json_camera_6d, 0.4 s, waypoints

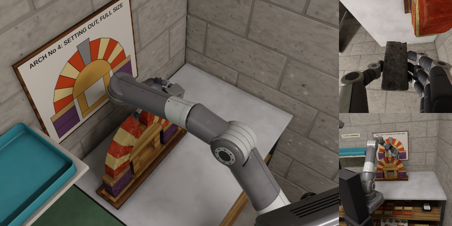R 10 -57 1302, 58 7 81, -61 -62 50, 46, tips 0 -36 175, 30 34 178, 0 34 178, -30 34 178. Base. Camera 1376, -1 -64 -77
{"arm": {"position": [0.010, -0.057, 1.302], "rotation": [-0.535, 0.784, 0.313, -0.611, -0.616, 0.497], "gripper": 0.046, "thumb": [0.000, -0.036, 0.175], "index": [0.030, 0.034, 0.178], "middle": [0.000, 0.034, 0.178], "ring": [-0.030, 0.034, 0.178]}, "base": [0.000, 0.000, 0.000]}

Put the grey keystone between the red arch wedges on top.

{"arm": {"position": [-0.080, -0.057, 1.258], "rotation": [-0.428, 0.853, 0.298, -0.740, -0.520, 0.426], "gripper": 0.032, "thumb": [0.000, -0.014, 0.169], "index": [0.030, 0.021, 0.175], "middle": [0.000, 0.022, 0.176], "ring": [-0.030, 0.021, 0.175]}, "base": [0.000, 0.000, 0.000]}
